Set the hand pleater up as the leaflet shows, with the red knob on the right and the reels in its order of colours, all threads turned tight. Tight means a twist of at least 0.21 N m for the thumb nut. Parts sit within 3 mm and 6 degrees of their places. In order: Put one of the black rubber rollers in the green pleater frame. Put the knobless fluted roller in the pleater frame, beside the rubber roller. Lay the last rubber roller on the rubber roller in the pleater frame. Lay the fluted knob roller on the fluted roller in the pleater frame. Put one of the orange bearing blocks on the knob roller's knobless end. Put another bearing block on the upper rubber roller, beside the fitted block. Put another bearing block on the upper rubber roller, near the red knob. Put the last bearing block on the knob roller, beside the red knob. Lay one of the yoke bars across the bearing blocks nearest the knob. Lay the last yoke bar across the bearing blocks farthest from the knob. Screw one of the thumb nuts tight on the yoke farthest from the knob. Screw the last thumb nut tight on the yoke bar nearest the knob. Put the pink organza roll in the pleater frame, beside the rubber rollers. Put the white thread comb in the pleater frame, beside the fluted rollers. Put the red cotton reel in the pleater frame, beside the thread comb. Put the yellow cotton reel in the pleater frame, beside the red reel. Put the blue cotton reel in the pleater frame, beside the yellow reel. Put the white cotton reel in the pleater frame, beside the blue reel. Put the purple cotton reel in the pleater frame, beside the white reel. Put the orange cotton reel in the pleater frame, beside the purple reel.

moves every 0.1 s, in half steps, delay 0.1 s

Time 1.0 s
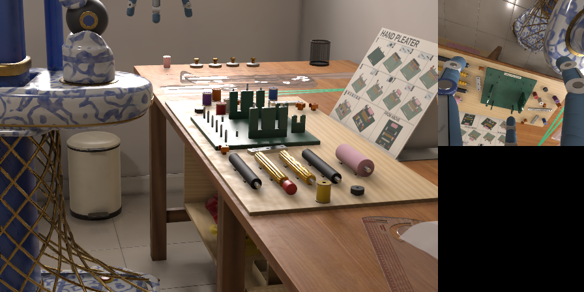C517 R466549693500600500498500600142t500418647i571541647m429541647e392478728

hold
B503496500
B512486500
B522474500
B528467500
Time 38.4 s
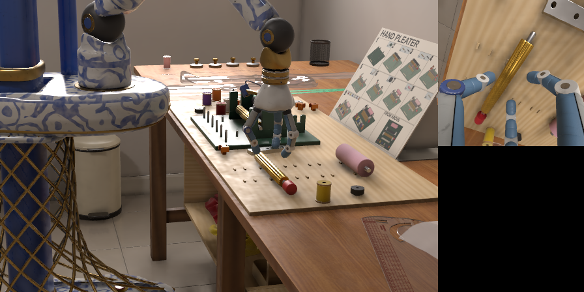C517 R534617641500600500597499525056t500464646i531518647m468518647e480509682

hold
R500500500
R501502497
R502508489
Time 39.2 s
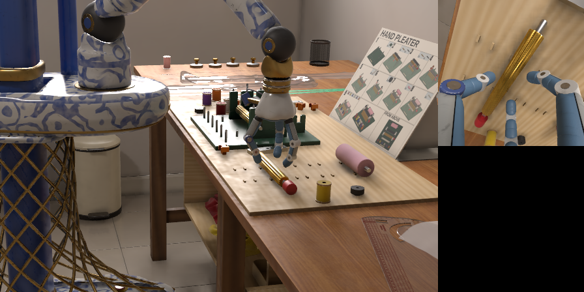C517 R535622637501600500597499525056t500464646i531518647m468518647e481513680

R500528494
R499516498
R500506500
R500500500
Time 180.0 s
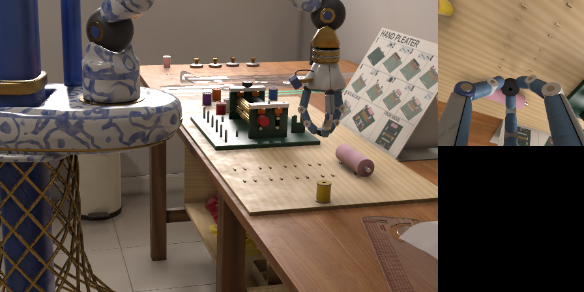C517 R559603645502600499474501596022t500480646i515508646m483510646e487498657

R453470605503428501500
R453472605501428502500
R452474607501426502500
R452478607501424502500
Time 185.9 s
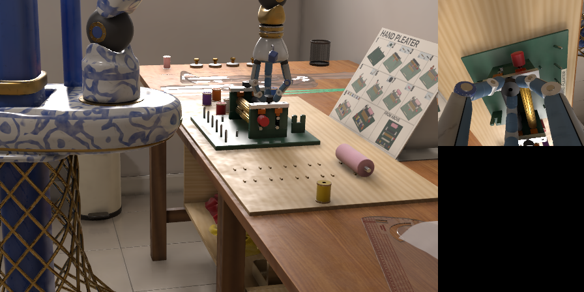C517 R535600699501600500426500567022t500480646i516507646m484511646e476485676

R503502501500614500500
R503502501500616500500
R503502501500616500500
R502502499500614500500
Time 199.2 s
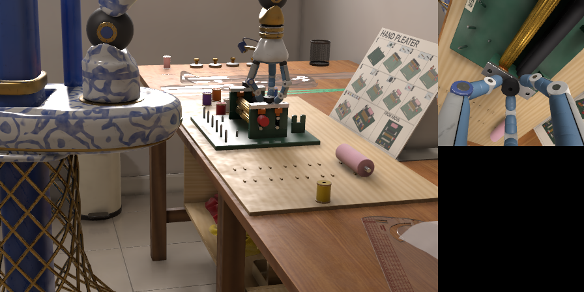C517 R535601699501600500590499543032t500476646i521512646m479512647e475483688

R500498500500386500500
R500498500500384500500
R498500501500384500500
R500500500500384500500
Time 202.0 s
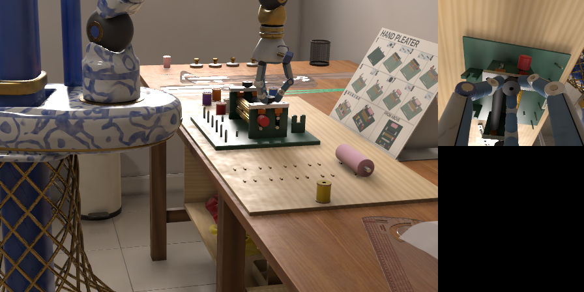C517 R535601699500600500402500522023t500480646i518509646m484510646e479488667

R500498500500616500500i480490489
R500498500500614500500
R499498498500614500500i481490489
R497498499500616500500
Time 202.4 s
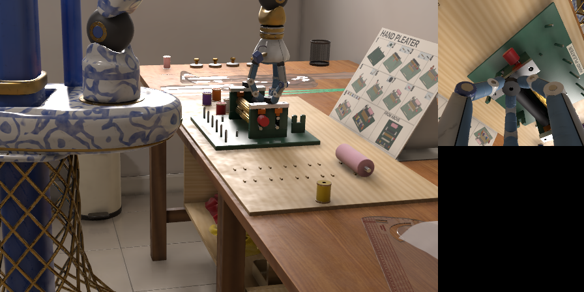C517 R535601699501600501450500587022t500481646i517509646m484509646e477486674

R498498501500616500500
R498498501500616500500
R498498501501616502500
R498498501501614502500
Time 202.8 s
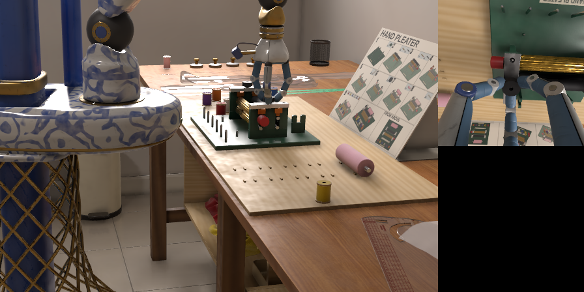C517 R535601699501600500531499595022t500481646i517509646m484509646e476484680

R498498501500614500500
R498498501500616500500
R499498503500616500500
R499498503500616500500
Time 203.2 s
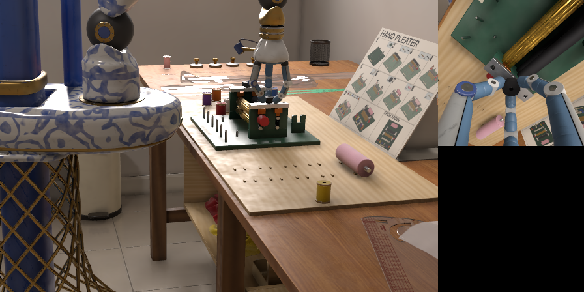C517 R535601699501600500591499541021t500481646i517509646m484509646e475484685

R499496503500614500500
R499496503500614500500
R499498503500614500500
R501498504500616500500
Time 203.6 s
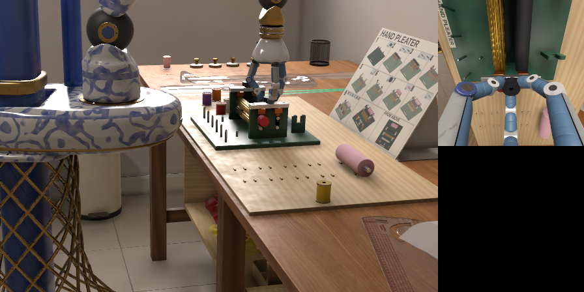C517 R535601699501600500592499461022t500481646i517509646m484509646e475484689

R501496504502616499500
R501496502502616499500i482489490m520490489
R501498502500614500500
R503498501500614500500
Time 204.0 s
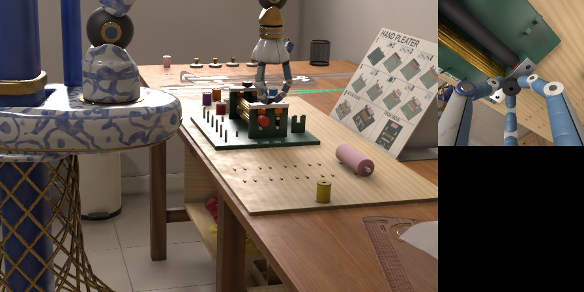C517 R535601699501600500533500406022t500481646i517509646m484509646e474483693

R503496501500616500500
R503496501500614500500
R503498501500616500500
R502496499500616500500
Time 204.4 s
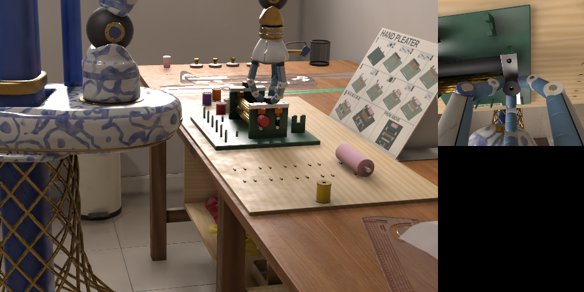C517 R535601699500600500453500412022t500481646i518509646m485510646e474484697

R502496499500616500500i481489489m519488489
R502498499500616500500
R502498499500608500500
R502496499500570500500
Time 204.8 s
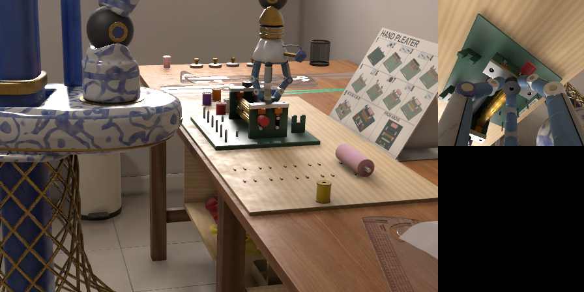C517 R535601699501600501403501475021t500481646i518509646m485509646e474484702

hold
hold
hold
Rt500508497i490494495m510494495e498502507
R499496498500496500500t500499500i499500500m501500500
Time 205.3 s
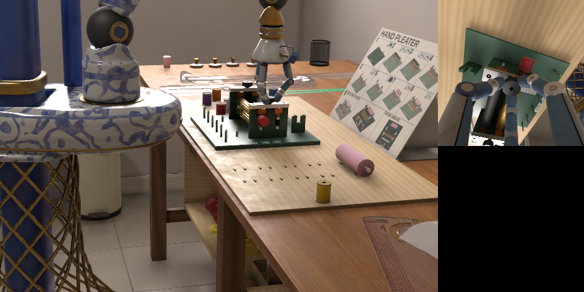C517 R535601699501600501400501496022t500481646i518509646m485509646e473485705

Ri501500500m499500500
R499498498500488500500t500499500i501501500m499501500e499502509
R500500500500452500500t500499499i502501499m499501499
R500500500498410501500t500498500i502501500m499501499
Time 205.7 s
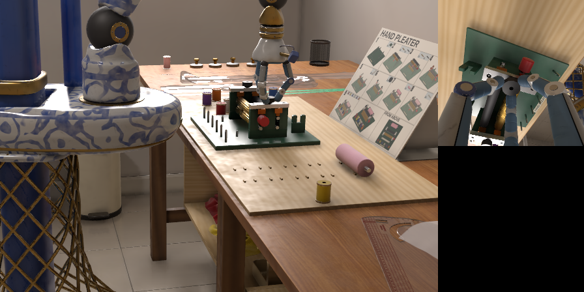C517 R535601699501600501401501488026t500479646i519510647m482511647e473485706

R499498498499388498500t500498500i502501500
R500498500499384498500m498501500
R500500500500386500500t500499500m498501500
R500500500500386500500t500499500m498501500
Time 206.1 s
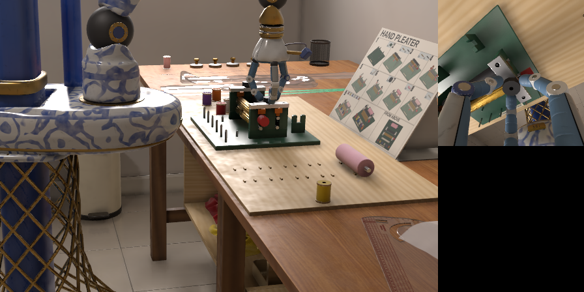C517 R535601699501600500438501421030t500477646i521511647m481512646e473484701

R500500500500386500500t500498500
R500500500500384500500i500501500
R500500500500384500500
R500500500500384500500
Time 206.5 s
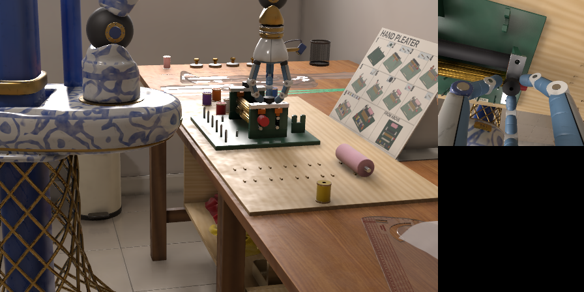C517 R535601699501600500505500400032t500476646i521512647m479512646e474484698

R500498500500384500500
R500498500500386500500
R500500500500386500500
R499500498500384500500
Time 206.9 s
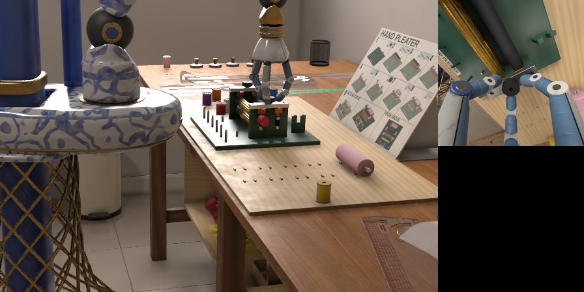C517 R535601699501600500577499436033t500475646i521512647m479513646e474484693

R499500498501386502500
R500500500500384500500
R500500500500384500500
R500498500500386500500
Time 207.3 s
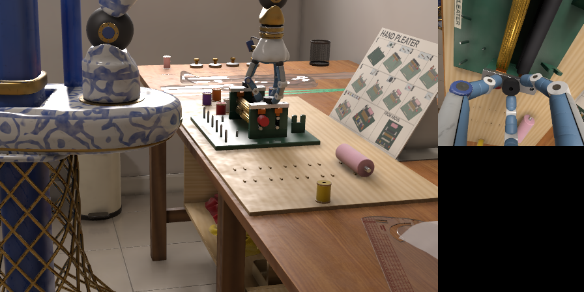C517 R535601699501600500599499514033t500475646i521512647m479513646e475484689

R500500500500386500500
R500500500500386500500
R500500500500384500500
R500500500500384500500
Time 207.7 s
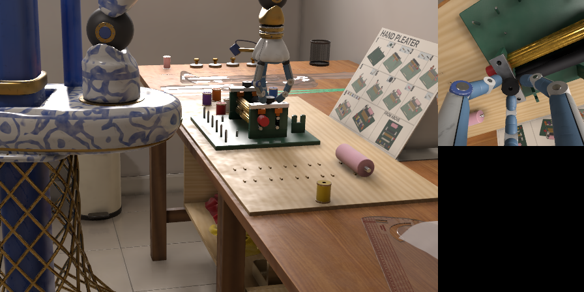C517 R535601699501600500548499588033t500475646i521512647m479513646e475484684

R500500500500384500500
R500500500500384500500
R500498500499386498500
R500498500499386498500
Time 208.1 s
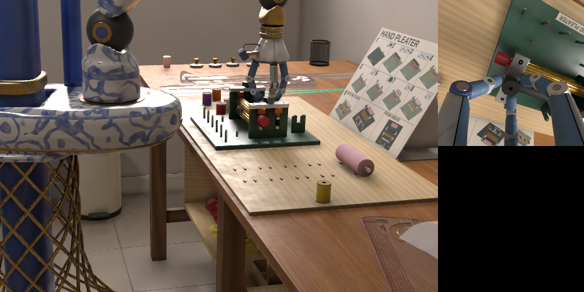C517 R535601699500600500477500597033t500475646i521512647m479513646e476484680

R500500500500386500500
R500500500500384500500
R500500500500384500500e509510459
R498500501500386500500
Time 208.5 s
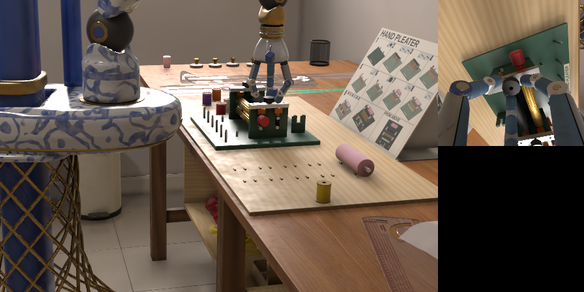C517 R535601699501600500413500549033t500475646i521512647m479513646e477485675

R499500498500386500500
R500500500500392500500e509520452
R500500500500430500500
hold
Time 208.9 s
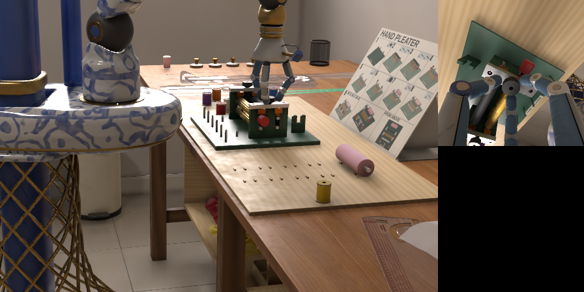C517 R535601699500600500405501470033t500475646i521512647m479513646e479488666

hold
hold
Rt500502500i498499500m502498500e503504490
R500500500500502500500t500504500i496497500m504497500
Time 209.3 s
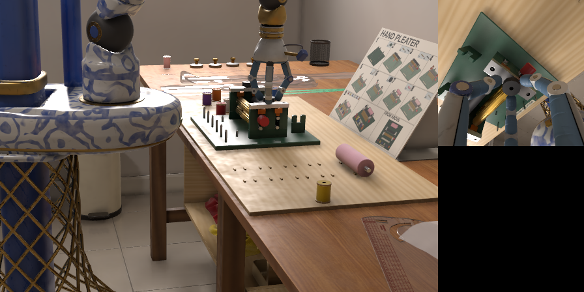C517 R535601699500600500409500459033t500475646i521512647m479513646e479489664

Re502506487
R500500500500510500500t500504500i496497500m504498500
R500500500500548500500t500504501i499500500m504498500
R500500500500590500500t500499500i498499499m502499499
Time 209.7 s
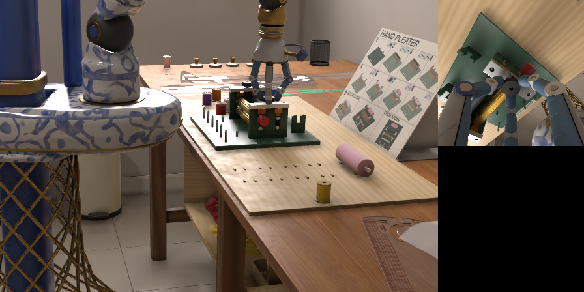C517 R535601699500600500406500466025t500479646i519510647m482510647e479490663

R500500500500612500500t500505497i490495495m508494495
R500500500500616500500t500512494i483491491m515489491
R502498499500616500500t500516492i480489488m518486488
R502498499500614500500i481490490
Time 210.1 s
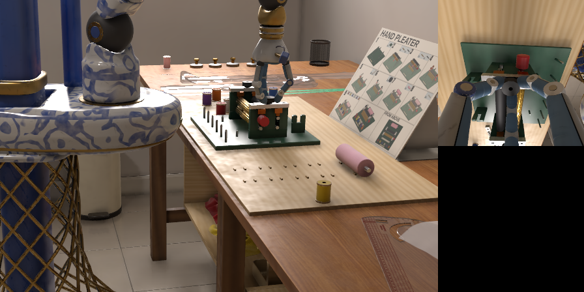C517 R535601699500600500405500532023t500480646i517509646m485511646e478488669

R500498500500614500500
R500496500500616500500m517486489
R500496500500616500500
R500498500500616500500
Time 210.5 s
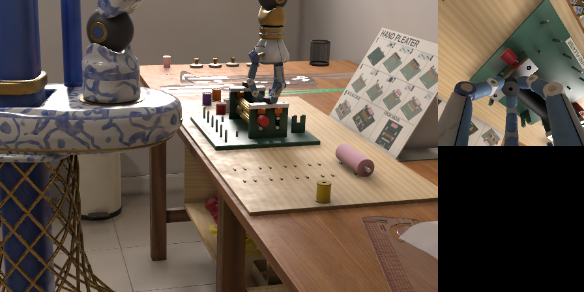C517 R535601699501600501460500591021t500481646i516509646m485510646e477486675

R500498500500614500500
R500496500500616500500
R500496500500616500500
R500498500500616500500
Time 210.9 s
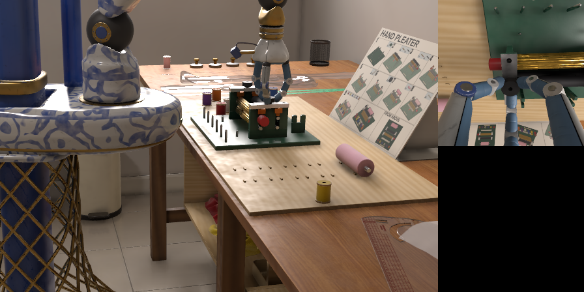C517 R535601699501600500549499587021t500480646i516509646m485510646e476484682

R499498498500614500500
R499496498501614502500i484489490m517486489
R498496501501614502500
R498498501500616500500
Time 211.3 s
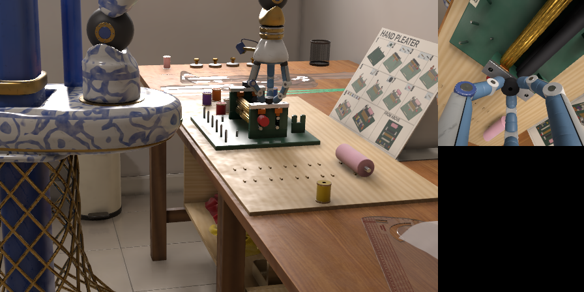C517 R535601699501600500594499533021t500480646i516509646m484510646e475484686

R498498501500616500500
R498496501500614500500
R498498501500614500500
R499498503500616500500m517485489
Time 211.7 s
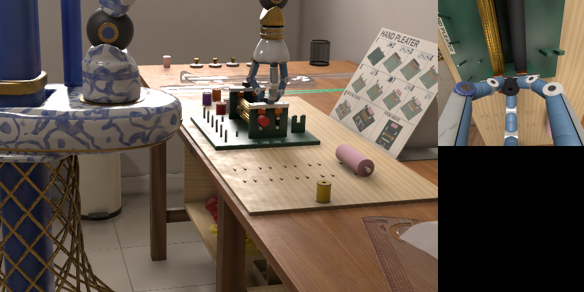C517 R535601699500600500588500452021t500480646i516509646m484510646e475484690

R499496503500616500500
R499496503500616500500
R499498503500614500500
R499498503500614500500
